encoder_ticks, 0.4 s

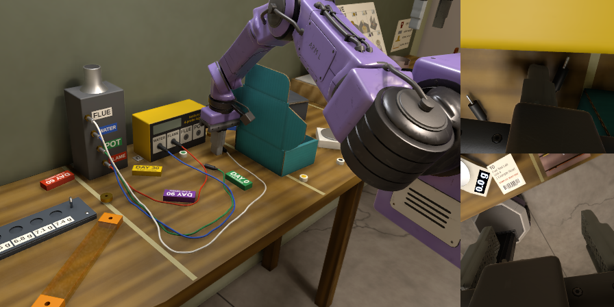R joints 144 55 51 76 67 132 146, 511 -418 344, 0 0 -100, 0 -100 0, 94. L joints 116 -12 -1 66 20 -53 27, 630 159 14, 9 0 -100, 12 -99 1, 0. Torso joints 741. Base. Camera -190 642 510, 74 -48 -47, -51 -86 7
3688,2677,2630,2917,2808,3553,3707,94,3367,1916,2041,2795,2278,1450,2353,0,741,0,0,2048

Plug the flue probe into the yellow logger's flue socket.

3688,2675,2630,2915,2808,3554,3704,94,3400,1913,2037,2809,2300,1427,2336,40,740,0,0,2048
